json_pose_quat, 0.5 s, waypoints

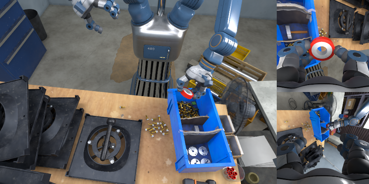R 555 -199 525, 4 72 -70, 0 70 72, 75, tips 0 -50 116, 15 48 118, -15 48 117. L 652 141 288, 40 -38 -84, 6 -90 43, 47, tips 0 36 115, 18 -35 117, -17 -33 117. Camera 1078 -18 879, -55 -7 -83, -12 99 0
{"right": {"position": [0.555, -0.199, 0.525], "rotation": [0.016, 0.008, 0.921, 0.389], "gripper": 0.075, "thumb": [0.000, -0.050, 0.116], "index": [0.015, 0.048, 0.118], "middle": [-0.015, 0.048, 0.117]}, "left": {"position": [0.652, 0.141, 0.288], "rotation": [0.213, 0.956, 0.071, 0.191], "gripper": 0.047, "thumb": [0.000, 0.036, 0.115], "index": [0.018, -0.035, 0.117], "middle": [-0.017, -0.033, 0.117]}}

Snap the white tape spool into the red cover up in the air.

{"right": {"position": [0.554, -0.199, 0.526]}, "left": {"position": [0.711, 0.204, 0.211], "rotation": [-0.013, 0.968, 0.074, 0.239], "gripper": 0.032, "thumb": [0.000, 0.009, 0.102], "index": [0.013, -0.011, 0.107], "middle": [-0.014, -0.011, 0.108]}}
